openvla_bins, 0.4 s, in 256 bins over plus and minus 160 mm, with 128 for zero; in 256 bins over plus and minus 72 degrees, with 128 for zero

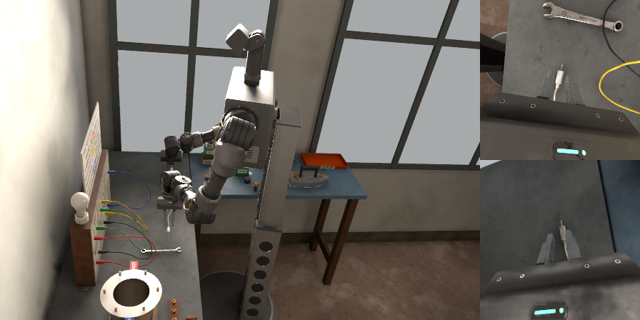R -381 28 2302, -17 51 84, 98 4 17, 22. L -321 289 1893, -6 99 15, -99 -4 -17, 22. Base. Camera 1317, 12 -84 -52

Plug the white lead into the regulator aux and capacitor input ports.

127 128 127 128 128 128 50 128 128 128 128 128 128 50 128 128 126
